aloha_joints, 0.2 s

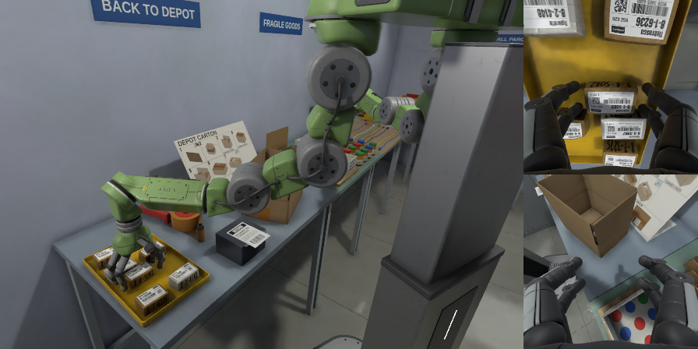R joints 26 21 60 15 98 -140 42, 580 -259 225, 6 71 -70, 100 -9 0, 80, tips 19 -48 147, 18 48 147, -18 48 147, -18 -48 146. L joints 56 3 46 42 36 -111 -88, 341 586 29, 0 0 -100, -38 92 0, 88, tips 18 52 147, 18 -52 146, -18 -52 147, -18 52 147. Torso joints 773. Base. Camera -355 609 614, 79 -46 -41, -49 -87 3
[0.981, 0.057, 0.811, 0.725, 0.634, -1.945, -1.529, 0.70, 0.018, 0.052, 0.147, 0.018, -0.052, 0.146, -0.018, -0.052, 0.147, -0.018, 0.052, 0.147, 0.461, 0.360, 1.046, 0.262, 1.718, -2.445, 0.741, 0.64, 0.019, -0.048, 0.147, 0.018, 0.048, 0.147, -0.018, 0.048, 0.147, -0.018, -0.048, 0.146, 0.773, 0.000, 0.000, 0.000]

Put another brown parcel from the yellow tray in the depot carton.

[0.981, 0.056, 0.812, 0.727, 0.634, -1.943, -1.530, 0.66, 0.018, 0.046, 0.147, 0.018, -0.049, 0.146, -0.018, -0.050, 0.147, -0.018, 0.050, 0.147, 0.461, 0.360, 1.046, 0.262, 1.717, -2.445, 0.741, 0.63, 0.018, -0.048, 0.147, 0.018, 0.048, 0.147, -0.018, 0.048, 0.147, -0.018, -0.048, 0.147, 0.773, 0.000, 0.000, 0.000]
